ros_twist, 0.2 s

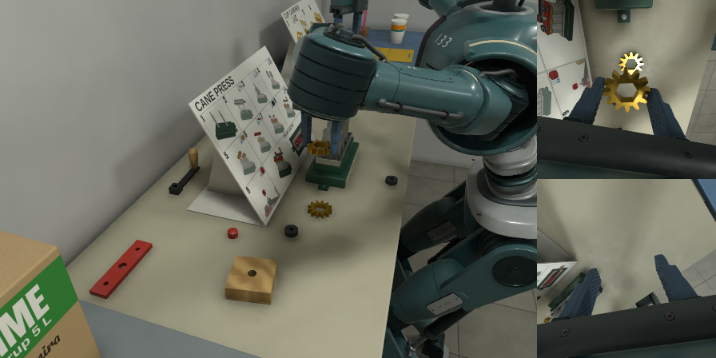R 371 -341 253, 1 0 -100, -51 -86 -1, 68. L 321 159 163, 0 1 -100, -97 25 0, 53. Base. Camera 157 903 570, 30 -78 -55, -94 -34 -2

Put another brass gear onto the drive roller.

right_twist: {linear: {x: 0.000, y: 0.000, z: 0.000}, angular: {x: 0.00, y: 0.00, z: 0.00}}
right_gripper: {position: 0.068}
left_twist: {linear: {x: 0.013, y: -0.213, z: 0.098}, angular: {x: 0.00, y: 0.00, z: 0.00}}
left_gripper: {position: 0.042}
cmd_vel: {linear: {x: 0.000, y: 0.000}, angular: {z: 0.00}}
